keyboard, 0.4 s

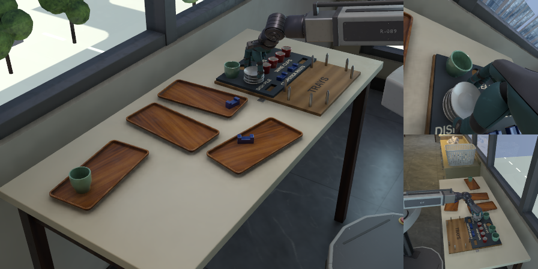R 170 865 1702, 0 100 0, -39 0 92, 68, tips 15 6 122, 24 88 123, 6 88 123, -9 28 65, -17 31 56. Base. Camera 1755, -1 56 83, 100 2 0

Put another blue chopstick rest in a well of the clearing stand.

> r8 z14 thumb 0 -6 0 index 0 8 -1 middle 0 7 0 ring -1 1 5 little 0 0 5
